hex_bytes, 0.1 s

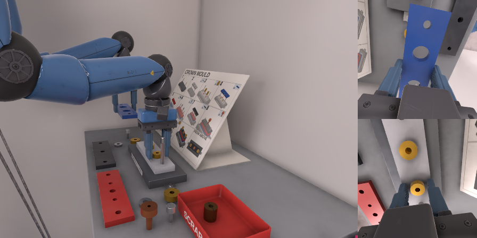R -53 247 569, 0 100 0, 92 0 40, 38. L -189 172 781, 0 100 0, -92 0 -40, 54. Base. Camera 1159, 1 26 97, 100 -3 0

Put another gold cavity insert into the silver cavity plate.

7FC7FC7BC80080080099A82D7F87FC800800800933800800800
